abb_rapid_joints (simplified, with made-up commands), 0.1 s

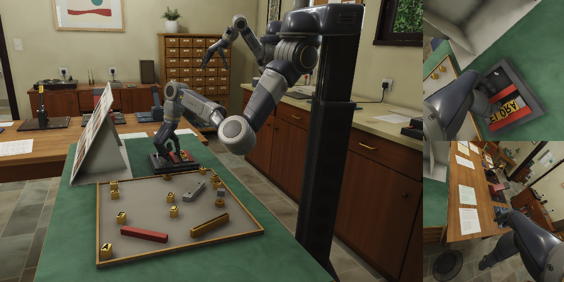R joints 93 72 -43 122 75 -108 27, 340 -401 312, 0 0 -100, 97 -26 0, 96, tips 15 -12 123, 21 106 124, 4 106 125, -13 107 122, -28 104 102. L joints 30 45 -68 88 30 -98 62, 476 116 35, -38 -14 -91, -85 -33 41, 13, tips 15 -27 124, 15 -66 126, 6 -43 73, -10 -41 64, -21 -39 59. Torso joints 582. Base. Camera 297 1156 446, 3 -95 -32, -100 -4 2
T_ROB_R: MoveAbsJ [92.6,72.1,-43.1,122.1,75.0,-107.6,26.6], v10, fine, tool0;
T_ROB_R: g_MoveTo 96.0;
T_ROB_R: Set_thumb [15.0,-12.1,123.1];
T_ROB_R: Set_index [21.1,105.7,124.2];
T_ROB_R: Set_middle [3.9,106.3,125.3];
T_ROB_R: Set_ring [-12.6,106.7,121.6];
T_ROB_R: Set_little [-28.2,104.4,102.2];
T_ROB_L: MoveAbsJ [29.7,44.9,-68.1,88.2,30.4,-98.2,62.1], v10, fine, tool0;
T_ROB_L: g_MoveTo 12.9;
T_ROB_L: Set_thumb [15.0,-26.8,124.1];
T_ROB_L: Set_index [14.9,-66.2,125.9];
T_ROB_L: Set_middle [6.2,-43.1,72.8];
T_ROB_L: Set_ring [-9.8,-40.6,64.3];
T_ROB_L: Set_little [-21.2,-38.8,59.0];
Set_torso [582.2];
Set_base [0.0,0.0,0.0];

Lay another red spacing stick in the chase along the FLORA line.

T_ROB_R: MoveAbsJ [92.7,72.2,-42.9,122.1,75.2,-107.7,26.6], v10, fine, tool0;
T_ROB_R: Set_thumb [14.9,-12.0,123.1];
T_ROB_L: MoveAbsJ [27.5,47.5,-63.6,82.1,38.2,-100.4,58.6], v300, fine, tool0;
T_ROB_L: g_MoveTo 12.4;
T_ROB_L: Set_thumb [15.1,-26.7,124.4];
T_ROB_L: Set_index [14.7,-65.6,125.8];
T_ROB_L: Set_middle [6.1,-43.4,73.8];
T_ROB_L: Set_ring [-9.8,-40.6,65.0];
T_ROB_L: Set_little [-21.3,-38.8,59.5];
Set_base [-0.1,0.1,0.0];
